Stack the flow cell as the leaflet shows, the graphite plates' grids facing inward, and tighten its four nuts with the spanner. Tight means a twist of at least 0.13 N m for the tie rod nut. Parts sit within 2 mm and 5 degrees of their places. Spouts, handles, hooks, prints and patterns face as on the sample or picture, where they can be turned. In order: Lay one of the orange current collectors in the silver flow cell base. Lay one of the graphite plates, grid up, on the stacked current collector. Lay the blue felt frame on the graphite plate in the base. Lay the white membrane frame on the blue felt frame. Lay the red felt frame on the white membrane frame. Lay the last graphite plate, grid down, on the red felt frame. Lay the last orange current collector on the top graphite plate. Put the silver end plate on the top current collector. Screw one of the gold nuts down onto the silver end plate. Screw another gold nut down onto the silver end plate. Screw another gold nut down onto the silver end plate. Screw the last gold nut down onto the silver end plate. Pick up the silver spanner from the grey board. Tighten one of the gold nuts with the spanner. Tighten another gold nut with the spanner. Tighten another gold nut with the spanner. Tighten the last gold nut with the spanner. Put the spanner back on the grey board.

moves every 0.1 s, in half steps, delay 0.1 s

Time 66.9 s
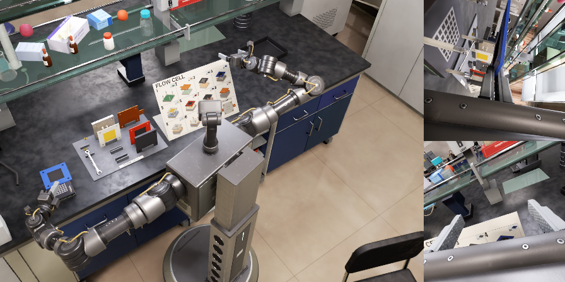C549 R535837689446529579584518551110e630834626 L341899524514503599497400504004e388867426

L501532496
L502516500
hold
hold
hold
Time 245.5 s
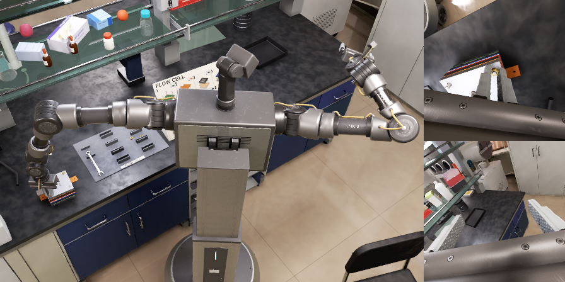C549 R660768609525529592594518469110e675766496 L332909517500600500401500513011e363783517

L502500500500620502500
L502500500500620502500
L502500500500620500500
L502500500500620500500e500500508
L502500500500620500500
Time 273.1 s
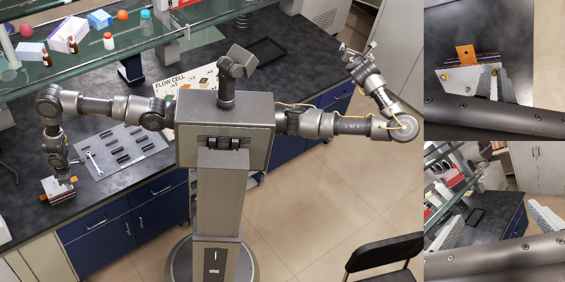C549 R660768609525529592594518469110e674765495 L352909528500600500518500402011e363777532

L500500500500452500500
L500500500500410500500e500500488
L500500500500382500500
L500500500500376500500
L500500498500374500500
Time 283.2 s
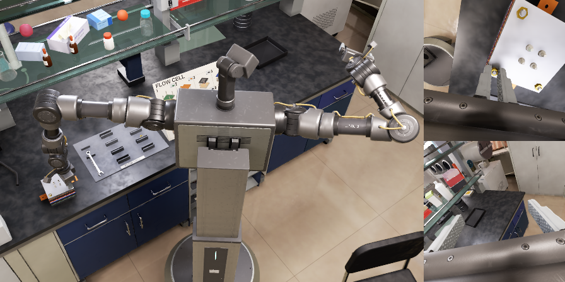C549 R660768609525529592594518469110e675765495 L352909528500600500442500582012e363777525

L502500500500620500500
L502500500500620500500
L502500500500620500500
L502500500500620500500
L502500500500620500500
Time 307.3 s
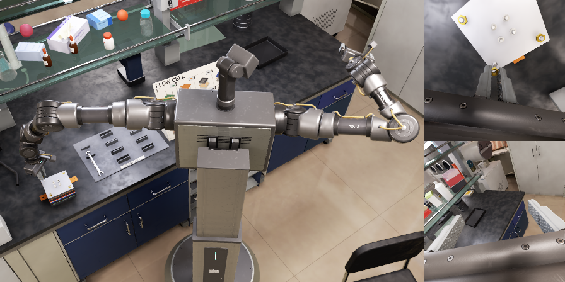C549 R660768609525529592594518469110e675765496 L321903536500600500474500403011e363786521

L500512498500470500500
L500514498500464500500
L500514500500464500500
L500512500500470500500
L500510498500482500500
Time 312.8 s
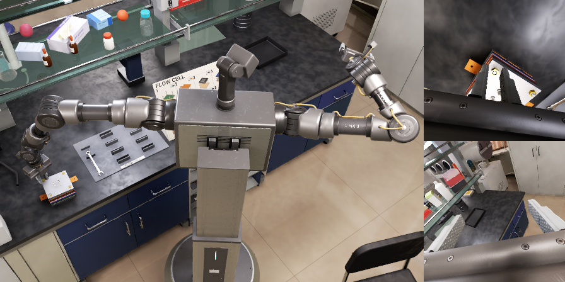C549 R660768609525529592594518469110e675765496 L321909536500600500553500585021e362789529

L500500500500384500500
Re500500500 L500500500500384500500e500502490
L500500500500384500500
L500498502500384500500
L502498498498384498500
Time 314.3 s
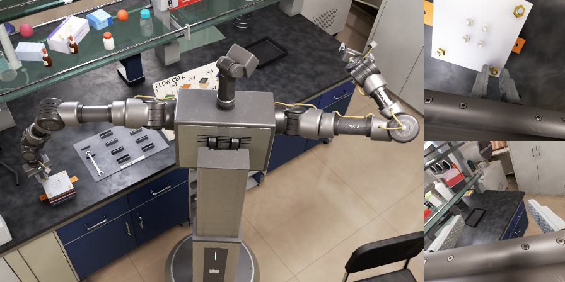C549 R660768609525529592594518469110e675765496 L321909536500600500427500431018e362789527

L500500500500456500497
L500500500502488500500
L502498498500538500497
L502500500500584500500
L500500500500612500497
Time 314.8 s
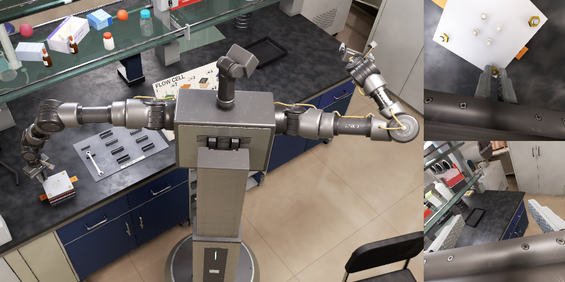C549 R660768609525529592594518469110e675765496 L321909536500600500435500424012e362790525

L500500500500618500500
L500500500500618500500
L500500500500616500500
L500500500500618500500
L500500500500618500500
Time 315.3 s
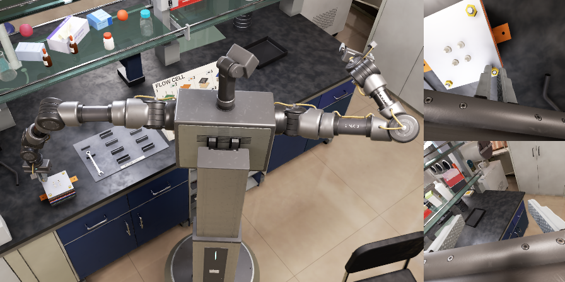C549 R660768609525529592594518469110e675765496 L321909536500600500401500512011e362789527

L500500500500616500500
L500500500500618500500
L500500500500618502500
L500500500500618502500
L500500500500616500500
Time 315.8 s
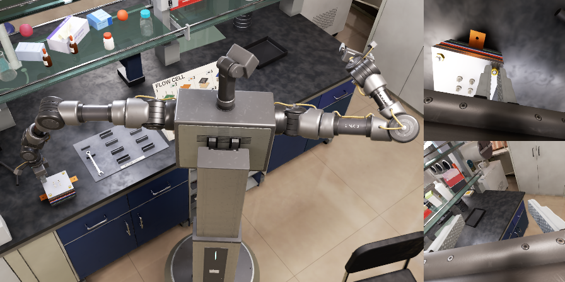C549 R660768609525529592594518469110e675765496 L321909536500600500454500589011e362789528

L500500500500616500500
L500500500500618500500
L500500500500618500500
L500500500500618500500
L500500500502616500500
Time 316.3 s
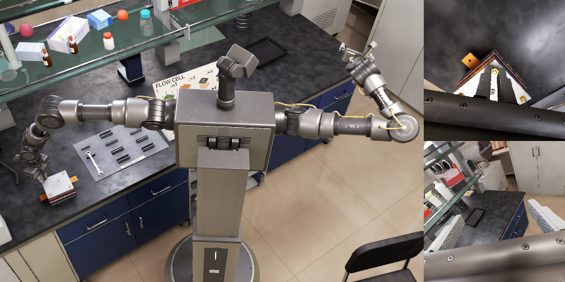C549 R660768609525529592594518469110e675765496 L321909536500600500548500588011e362789529

L500500500502616500500
L500500500500618500500
L500500500500618500500
L500500500500616500500
L500500500500618500500
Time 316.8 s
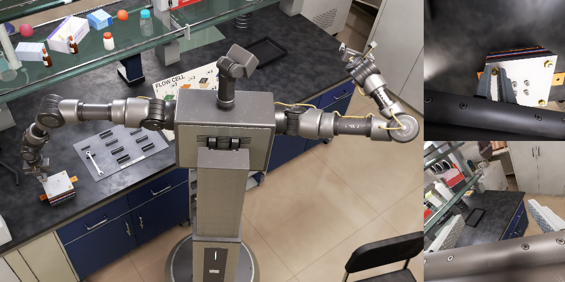C549 R660768609525529592594518469110e675765496 L321909536500600500600500509011e362789530

L500500500500618500500
L500500500500616500500
L500500500500616500500
L500500500500616500500
Re500500500 L502500500500608500500e499502496
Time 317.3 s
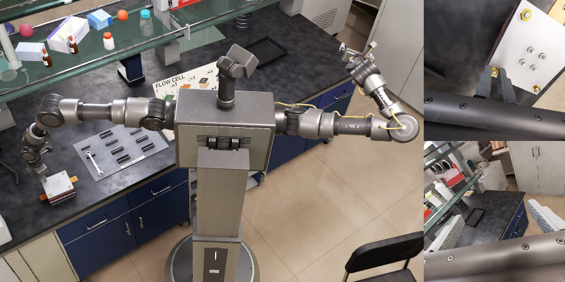C549 R660768609525529592594518469110e675765496 L321909536500600500563500422011e362788531

L502500500500574500500
hold
hold
L502500500500500498500
hold
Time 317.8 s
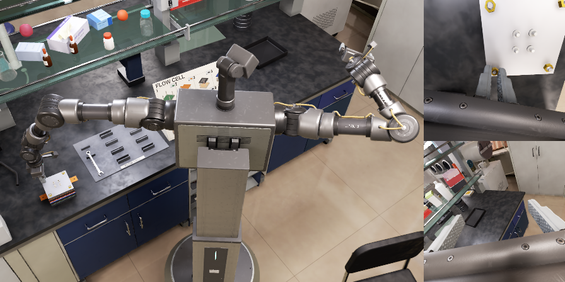C549 R660768609525529592594518469110e675765496 L321909536499600500526500403011e362788530

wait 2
L502500500500498500509
L502500500500490500500
L502500500500452500500
L498500500500410500500
L498500500500382500500
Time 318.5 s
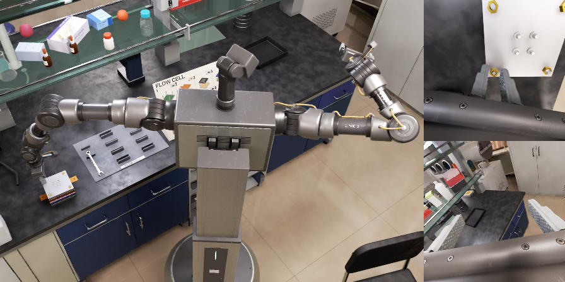C549 R660768609525529592594518469110e675765496 L321909536500600500536500407020e362789530

L500500500500374500500
L500498500500374500500
L500498500500376500500
L500498500500376500500
L500500500500374500500
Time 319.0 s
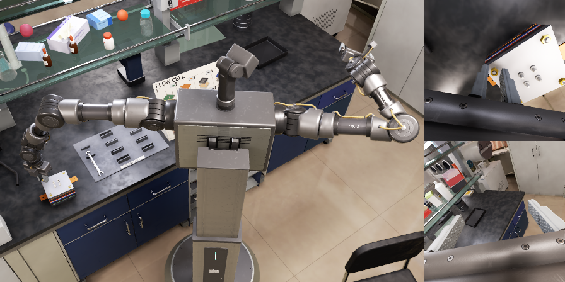C549 R660768609525529592594518469110e675765496 L321909536500600500598500481020e362789530

L500500500500374500500
L500500500500376500500
L500500502500376500500
L500500500500374500500
L500500500500374500500
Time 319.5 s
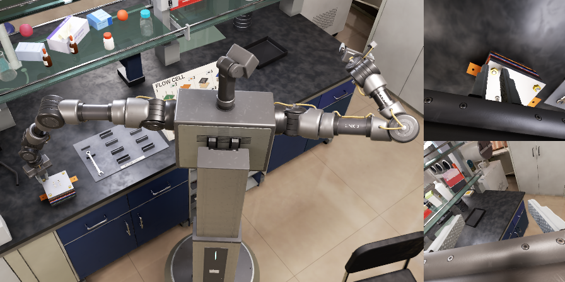C549 R660768609525529592594518469110e675765496 L321909536500600500565500576020e362789529

Re500500500 L500498500500376500500e500502490
L500498500500374500500
L500500500500376500500
L500500498498376498500
L500500500500376500500
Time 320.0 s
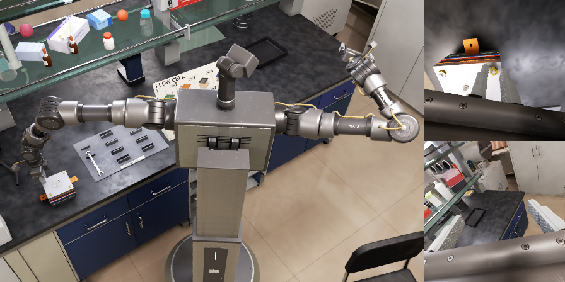C549 R660768609525529592594518469110e675765496 L321909536500600500467500594020e362789528

L500500500500376500500
L502500500500374500500
L500498500500376500500
L500500500500374500500
L500500500500376500500
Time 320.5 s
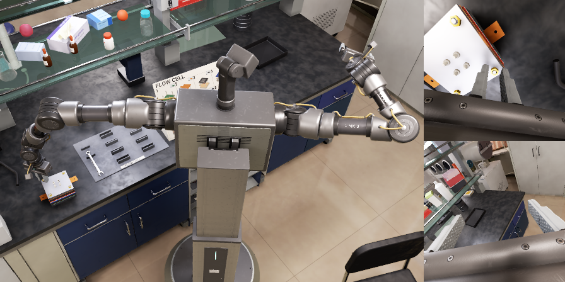C549 R660768609525529592594518469110e675765496 L321909536500600500402500519020e362789527

L500500500500378498497
L500498500500398500496
L500500500500424500500
L500500500500458500500
L500500500500488500497
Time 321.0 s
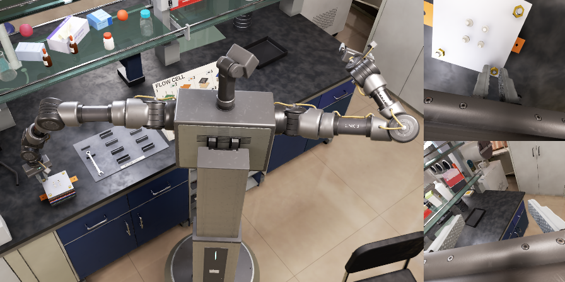C549 R660768609525529592594518469110e675765496 L321909536500600500424500435016e362789527

L500500500500540500500
L500500500500586500497
L500500500500616500500
L500500500500622500500
L500500500500620500500
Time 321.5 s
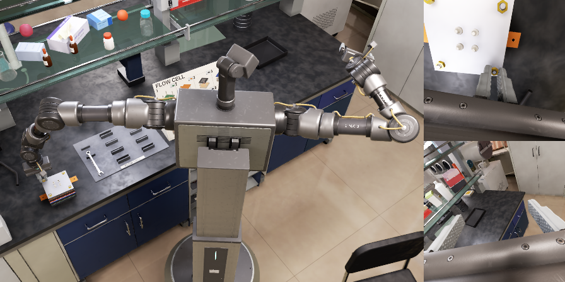C549 R660768609525529592594518469110e675765496 L321909536500600500405500468012e362789527

Re500500500 L500500500500620500500e500502498
L500500500500620500500
L500500500500622500500
L500500500500620500500
L500500500500620500500
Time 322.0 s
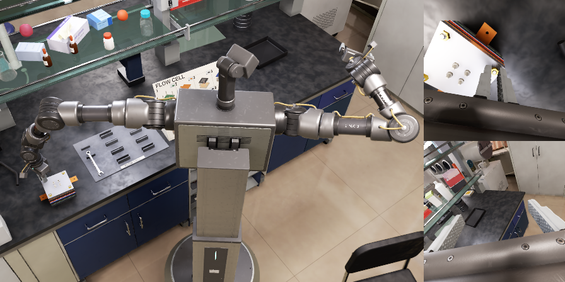C549 R660768609525529592594518469110e675765496 L321909536500600500423500564012e362789528

L500500500500622500500
L500500500500620500500
L500500500502620500500
L500500500502620500500
L500500500500620500500
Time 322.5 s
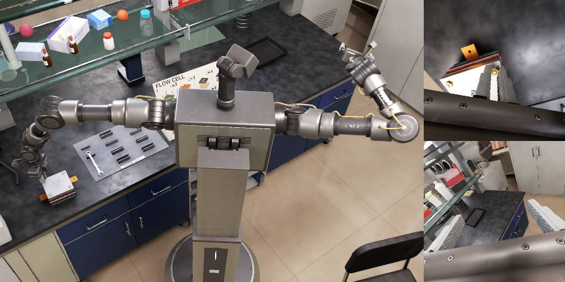C549 R660768609525529592594518469110e675765496 L321909536500600500513500599012e362789529

L500500500500620502500
L500500500500622500500
L500500500500620500500
L500500500500620500500
L500500500502622500500
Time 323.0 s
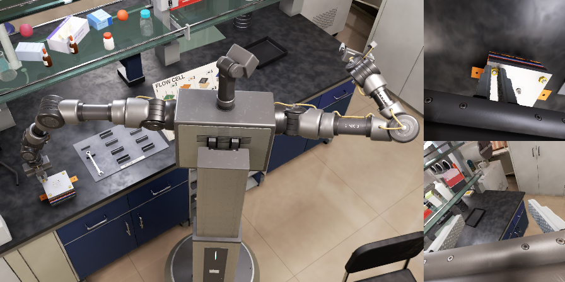C549 R660768609525529592594518469110e675765496 L321909536500600500591500542012e362789530

L500500500500622500500
L500500500500622500500
L500500500500620500500
L500500500500620500500
L500500500500622500500
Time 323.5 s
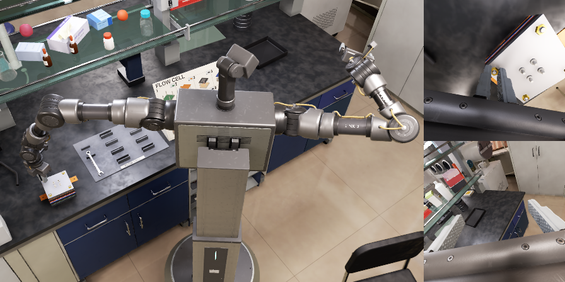C549 R660768609525529592594518469110e675765496 L321909536500600500584500446012e362788530

L500500500500612500500
L500500500500576500500
hold
hold
L500500500500500500500
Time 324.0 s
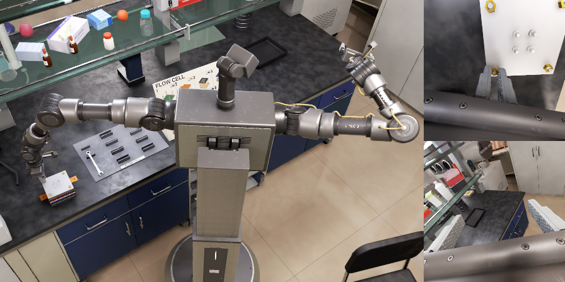C549 R660768609525529592594518469110e675765496 L321909536500600500525500403012e362788531

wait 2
L500500500500498500509
L500500500500490500500
L500500500500452500500
L500500500500410500500
L500500500500382500500
L502500500500376500500
